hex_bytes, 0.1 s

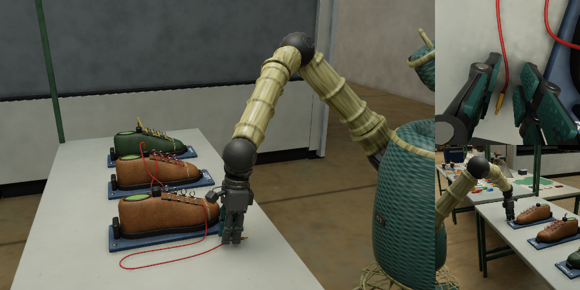R 25 580 862, -11 99 -3, -23 0 97, 26. Camera 1426, 0 35 94, 100 1 0

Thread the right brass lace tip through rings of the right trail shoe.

80280481E800800800C50
